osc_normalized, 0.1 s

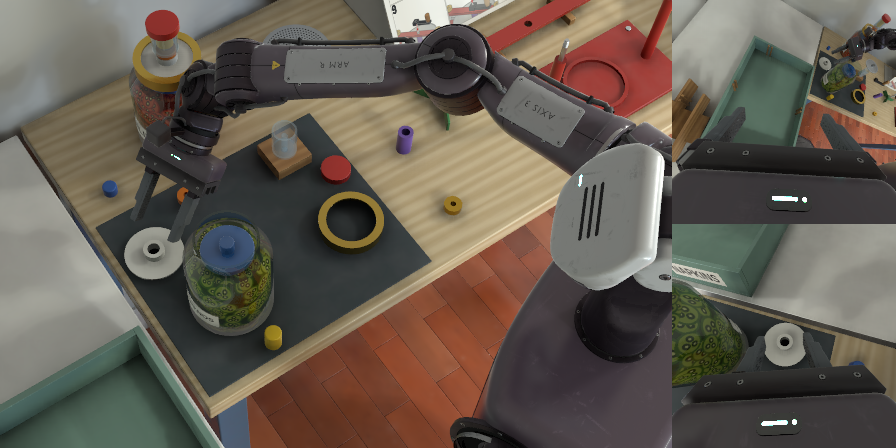R 663 6 72, -3 70 -71, 100 4 -1, 54. L 262 419 353, 63 -27 -73, -13 -96 25, 110. Base. Camera 42 554 1433, 26 -44 -86, -82 -57 4

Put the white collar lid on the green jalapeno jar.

[-0.001, -0.002, -0.006, 0.000, 0.000, 0.000, 0.02, 0.000, 0.000, 0.000, 0.000, 0.000, 0.000, -1.00, 0.000, 0.000, 0.000]
